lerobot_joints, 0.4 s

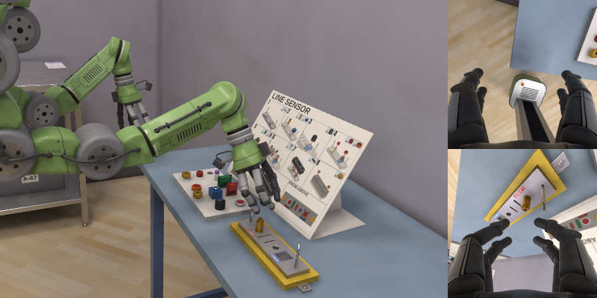R joints -10 5 63 44 113 118 92, 634 -216 108, 31 -41 -86, 64 76 -13, 40, tips 19 -28 147, 18 28 147, -18 27 147, -18 -27 146. L joints 31 -37 84 76 125 156 -164, 406 337 106, 19 -10 -98, 28 -95 15, 126, tips 18 74 147, 18 -74 147, -18 -74 147, -18 74 147. Torso joints 734. Base. Camera 231 -1022 598, 31 87 -38, 95 -31 6
{"right_j1.pos": -10.0, "right_j2.pos": 5.1, "right_j3.pos": 63.2, "right_j4.pos": 43.8, "right_j5.pos": 113.2, "right_j6.pos": 117.8, "right_j7.pos": 91.5, "right_grip.pos": 32, "right_thumb_x.pos": 18.6, "right_thumb_y.pos": -28.2, "right_thumb_z.pos": 146.6, "right_index_x.pos": 18.4, "right_index_y.pos": 27.7, "right_index_z.pos": 146.6, "right_middle_x.pos": -18.4, "right_middle_y.pos": 27.3, "right_middle_z.pos": 146.9, "right_ring_x.pos": -18.4, "right_ring_y.pos": -27.5, "right_ring_z.pos": 146.4, "left_j1.pos": 30.8, "left_j2.pos": -37.3, "left_j3.pos": 84.1, "left_j4.pos": 76.1, "left_j5.pos": 125.2, "left_j6.pos": 155.6, "left_j7.pos": -164.4, "left_grip.pos": 100, "left_thumb_x.pos": 18.4, "left_thumb_y.pos": 74.0, "left_thumb_z.pos": 146.6, "left_index_x.pos": 18.4, "left_index_y.pos": -74.1, "left_index_z.pos": 146.5, "left_middle_x.pos": -18.4, "left_middle_y.pos": -74.1, "left_middle_z.pos": 146.5, "left_ring_x.pos": -18.4, "left_ring_y.pos": 74.1, "left_ring_z.pos": 146.5, "t1.pos": 734.3, "forward.pos": 0.0, "left.pos": 0.0, "turn_left.pos": 0.0}

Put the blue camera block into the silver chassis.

{"right_j1.pos": -10.2, "right_j2.pos": 10.5, "right_j3.pos": 71.8, "right_j4.pos": 29.3, "right_j5.pos": 112.6, "right_j6.pos": 126.0, "right_j7.pos": 50.7, "right_grip.pos": 36, "right_thumb_x.pos": 18.6, "right_thumb_y.pos": -30.8, "right_thumb_z.pos": 146.5, "right_index_x.pos": 18.4, "right_index_y.pos": 31.1, "right_index_z.pos": 146.5, "right_middle_x.pos": -18.4, "right_middle_y.pos": 30.7, "right_middle_z.pos": 146.8, "right_ring_x.pos": -18.4, "right_ring_y.pos": -30.9, "right_ring_z.pos": 146.3, "left_j1.pos": 30.8, "left_j2.pos": -37.3, "left_j3.pos": 84.1, "left_j4.pos": 76.0, "left_j5.pos": 125.2, "left_j6.pos": 155.6, "left_j7.pos": -164.4, "left_grip.pos": 100, "left_thumb_x.pos": 18.4, "left_thumb_y.pos": 74.0, "left_thumb_z.pos": 146.6, "left_index_x.pos": 18.4, "left_index_y.pos": -74.1, "left_index_z.pos": 146.5, "left_middle_x.pos": -18.4, "left_middle_y.pos": -74.1, "left_middle_z.pos": 146.5, "left_ring_x.pos": -18.4, "left_ring_y.pos": 74.1, "left_ring_z.pos": 146.5, "t1.pos": 734.3, "forward.pos": 0.1, "left.pos": 0.1, "turn_left.pos": 0.0}
